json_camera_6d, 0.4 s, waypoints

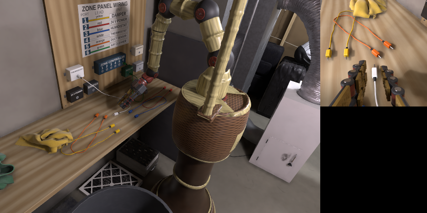R -241 -19 1372, -68 72 -11, -63 -51 58, 28. Base. Camera 1738, 12 -81 -58
{"arm": {"position": [-0.241, -0.019, 1.372], "rotation": [-0.363, -0.467, -0.806, -0.632, -0.513, 0.581], "gripper": 0.028}, "base": [0.000, 0.000, 0.000]}

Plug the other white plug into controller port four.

{"arm": {"position": [-0.266, 0.019, 1.383], "rotation": [-0.365, -0.467, -0.805, -0.631, -0.512, 0.583], "gripper": 0.028}, "base": [0.000, 0.000, 0.000]}
